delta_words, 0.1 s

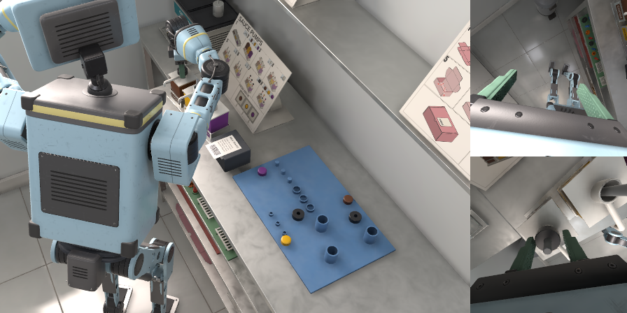R -195 1415 1663, 2 100 0, 13 0 -99, 50. L -561 1170 1469, 0 100 0, 97 0 -22, 110. Base. Camera 1578, 1 76 65, 100 -1 0

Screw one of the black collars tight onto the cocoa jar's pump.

R right 0 tipnear 1 ccw 25 L right 0 B500500500
